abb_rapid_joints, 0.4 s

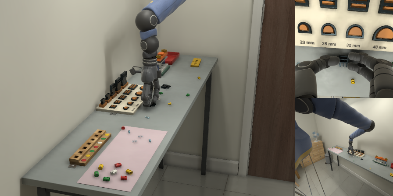R joints 59 59 -86 81 -66 -12 -116, 709 -555 6, -1 0 -100, -70 -72 1, 21, tips 0 -23 158, 15 21 160, -15 21 160. Torso joints 881. Base. Camera 1591 1065 722, -44 -83 -35, -88 47 1
MoveAbsJ [59.4,58.5,-86.2,80.8,-65.6,-11.9,-116.4], vmax, fine, tool0;
g_MoveTo 20.9;
Set_thumb [0.0,-22.8,158.0];
Set_index [15.2,20.8,159.8];
Set_middle [-15.2,20.5,159.9];
Set_torso [881.4];
Set_base [0.0,0.0,0.0];

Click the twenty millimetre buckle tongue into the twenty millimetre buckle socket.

MoveAbsJ [59.8,58.9,-85.9,81.6,-66.2,-12.0,-116.0], vmax, fine, tool0;
g_MoveTo 5.9;
Set_thumb [0.0,-19.5,156.7];
Set_index [15.2,17.3,158.9];
Set_middle [-15.2,16.4,159.1];
Set_base [0.1,0.0,0.0];
